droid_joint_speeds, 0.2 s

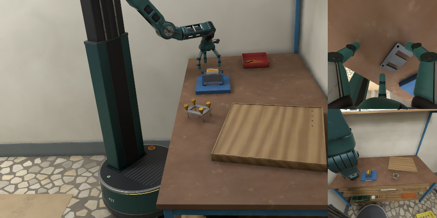R joints -64 29 60 39 -79 101, 228 457 39, 0 0 -100, 75 -67 0, 117, tips 0 -67 153, 58 33 153, -57 33 153. Torso joints 720. Base. Camera 1497 -1322 774, -62 66 -42, 76 65 -10

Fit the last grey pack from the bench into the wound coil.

[0.01, 0.05, -0.33, 0.04, 0.23, -0.18, 0.21, 0.000, 0.000, 0.000, 0.000, 0.000, 0.000, 0.000, 0.000, 0.000, 0.000, 0.000, 0.000, 0.00]
